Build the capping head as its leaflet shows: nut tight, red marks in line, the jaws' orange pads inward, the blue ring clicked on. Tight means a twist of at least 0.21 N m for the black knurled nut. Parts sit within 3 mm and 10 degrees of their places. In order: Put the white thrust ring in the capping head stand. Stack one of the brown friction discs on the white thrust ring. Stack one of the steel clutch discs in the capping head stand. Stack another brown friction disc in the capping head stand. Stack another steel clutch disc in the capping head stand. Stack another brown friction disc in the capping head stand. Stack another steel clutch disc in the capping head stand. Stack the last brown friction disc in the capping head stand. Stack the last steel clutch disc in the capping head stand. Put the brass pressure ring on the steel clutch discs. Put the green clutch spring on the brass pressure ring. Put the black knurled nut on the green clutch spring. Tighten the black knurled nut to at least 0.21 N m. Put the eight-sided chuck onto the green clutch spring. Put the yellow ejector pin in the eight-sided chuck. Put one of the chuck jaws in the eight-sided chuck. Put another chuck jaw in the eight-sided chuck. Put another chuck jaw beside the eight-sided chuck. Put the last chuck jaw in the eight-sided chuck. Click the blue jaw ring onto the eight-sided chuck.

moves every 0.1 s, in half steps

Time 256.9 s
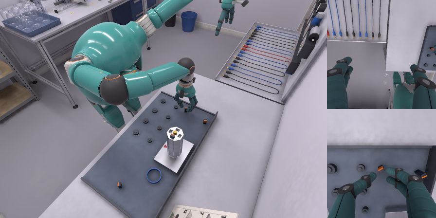C548 R519669401505600499586495449021t500480645i512518647m488518646e456597357 L569606477500600499444500417126t500575645i512426647m488426647e536582536

R500528500
R500518500
R500508500
R500502500499500502500
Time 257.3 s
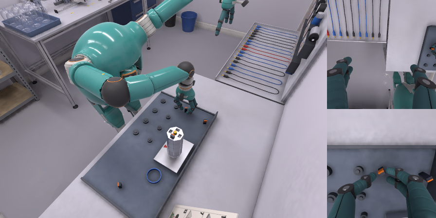C548 R519673401505600499586495449021t500480645i512518647m488518646e457599357 L569606477500600499444500417126t500575645i512426647m488426647e536582536

hold
hold
Rt500504500i500495500m500497500
Rt500505500m500496500
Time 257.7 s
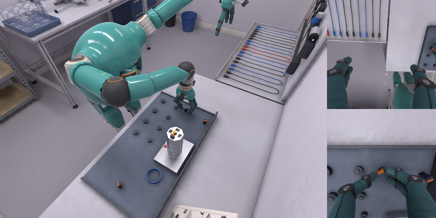C548 R519673401505600499586495449018t500482645i512516647m488517646e457599357 L569606477500600499444500417126t500575645i512426647m488426647e536582536

Rt500505500i500495500m500496500
Rt500505500i500494500m500496500
Rt500505500i500494500m500496500
Rt500502500i500499499m500496500
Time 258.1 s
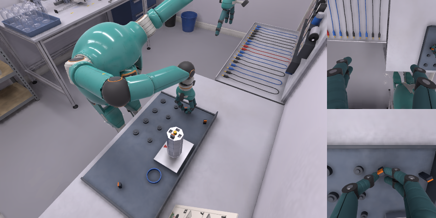C548 R519673401505600499586495449009t500487646i512513648m488512646e457599357 L569606477500600499444500417126t500575645i512426647m488426647e536582536

Rt500499500i500500499m500496500
Rm500496500
Rm500496500
Rm500495500
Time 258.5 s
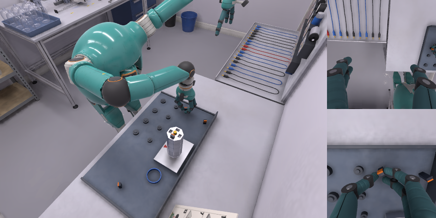C548 R519673401505600499586495449008t500485646i512513647m488508646e457599357 L569606477500600499444500417126t500575645i512426647m488426647e536582536

Rt500502500m500501500
Rt500505498i500497499m500499499
Rt500508497i500494498m500497498
Rt500509496i500492497m500495498
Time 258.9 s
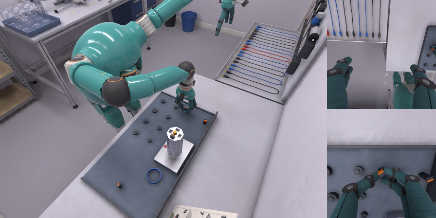C548 R519673401505600499586495449004t500488645i512513647m488505645e457599357 L569606477500600499444500417126t500575645i512426647m488426647e536582536

Rt500507497
Ri500491497
hold
hold
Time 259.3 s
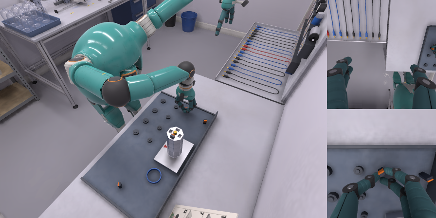C548 R519673401505600499586495449002t500489644i512513647m488503644e457599357 L569606477500600499444500417126t500575645i512426647m488426647e536582536

R500488500
R500470500500504500500
R500440500500514500500
R500416500500528500500
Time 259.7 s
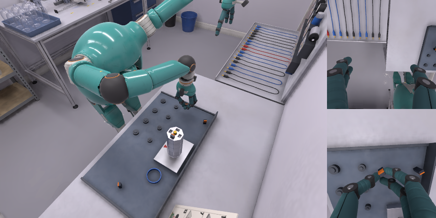C548 R519663401505600499582495443002t500489644i512513647m488503644e456596358 L569606477500600499444500417126t500575645i512426647m488426647e536582536

R500400500500542500500e485444515
R500394500500554500500e484438521
R497392496500560500500t500505498i500490496e484440523
R495394488500564500500e483448520
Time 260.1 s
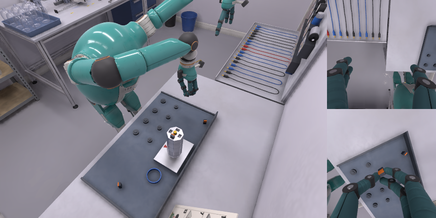C548 R518640400504600497552495414002t500489644i512513647m488503644e453584362 L569606478500600499444500417126t500575645i512426647m488426647e536582536

R491396475500570500500e476452515
R484406458502572501500e469454508
R474422437502574501500
R466440422500576500500
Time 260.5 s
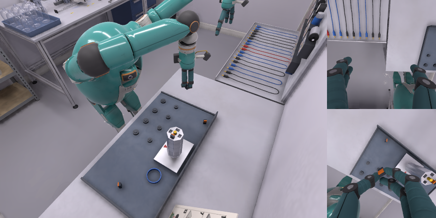C548 R514621389502600495499495400002t500489645i512513647m488503644e446574363 L569606478500600499444499417126t500575645i512426647m488426647e536582536

R462462408500576500500
R461480401500574500500
R460492400499572502500e450498474
R460500400499570502500e452500475
